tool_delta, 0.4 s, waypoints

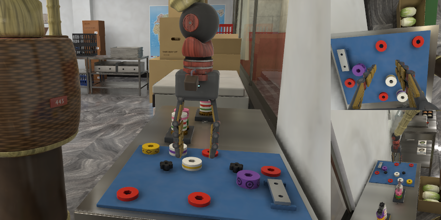R 70 255 645, 0 100 1, -98 0 21, 62. Base. Camera 361, 0 25 97, 100 0 0

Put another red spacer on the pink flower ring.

R562483543500501500500 B500500500
